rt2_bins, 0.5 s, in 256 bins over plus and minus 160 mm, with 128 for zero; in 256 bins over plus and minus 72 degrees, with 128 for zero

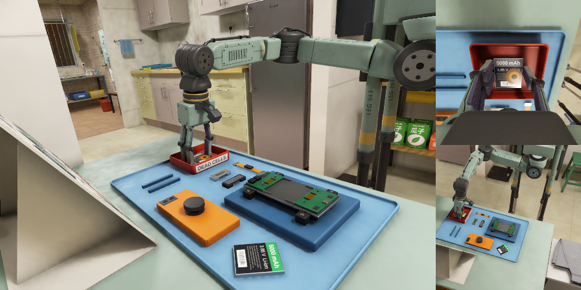R 602 -419 31, -1 -13 -99, -100 8 0, 56. Base. Camera 1028 107 290, -65 -68 -34, -70 71 -9

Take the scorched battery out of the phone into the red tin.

0 128 128 125 128 128 128 143 128 128 128
